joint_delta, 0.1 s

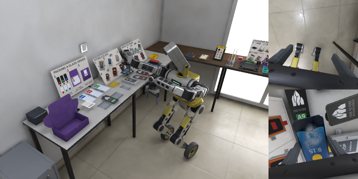R joints 114 28 81 84 69 89 44, 185 -650 88, 0 0 -100, -38 93 0, 73. L joints 110 13 -87 90 -70 97 -102, 403 -4 120, 0 0 -100, 0 -100 0, 110. Torso joints 231. Base. Camera 1319 908 1021, -53 -66 -53, -78 62 0

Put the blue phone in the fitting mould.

R482480484553513513630490
